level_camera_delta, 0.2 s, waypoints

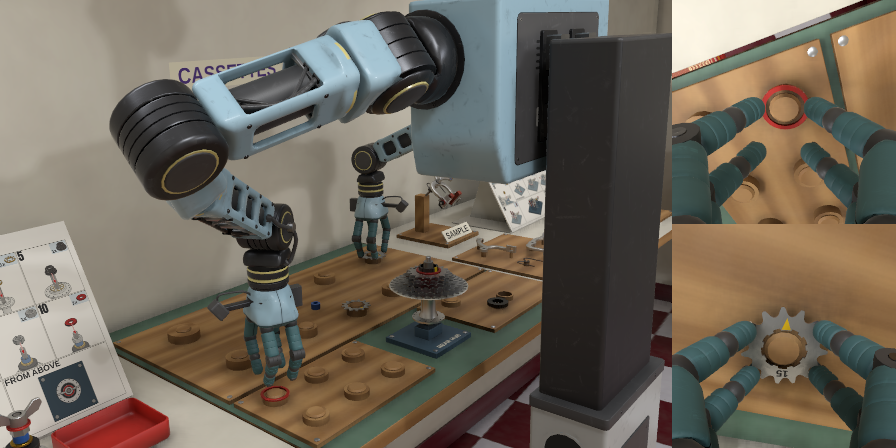R 68 499 1573, 0 100 -1, -44 0 -90, 38, tips 19 -26 131, 19 28 132, -19 26 132, -19 -27 131. L -110 477 933, 0 100 0, -47 0 88, 25, tips 19 21 131, 19 -21 131, -19 -21 131, -19 21 131. Base. Camera 530, -1 27 96, 100 4 0

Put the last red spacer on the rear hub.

R500502500500500500485t500508498i500485496m500486496r500514496 L500500500500500500501t500500500i500500500m500500500r500500500 B500500500
